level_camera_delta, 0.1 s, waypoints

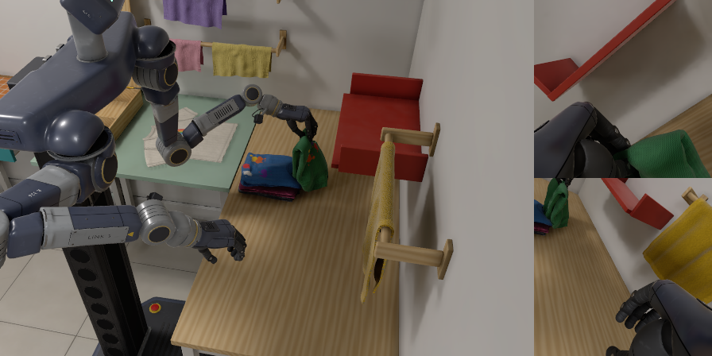R -105 869 763, 12 99 8, 86 -14 50, 30, tips 15 24 124, 21 69 125, 4 69 125, -13 70 122, -28 72 109. L 137 961 1352, 46 89 -8, -87 46 15, 0, tips 12 -36 125, 21 -50 126, 3 -52 126, -12 -47 122, -28 -49 110. Base. Camera 1982, 0 64 77, 100 0 0

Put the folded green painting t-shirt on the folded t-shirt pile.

R500500500500499500499t500501500i500500500m500499500l500500500 L492506501501500506499t508463481i499520491m502511494r500500500l500499500 B500500500
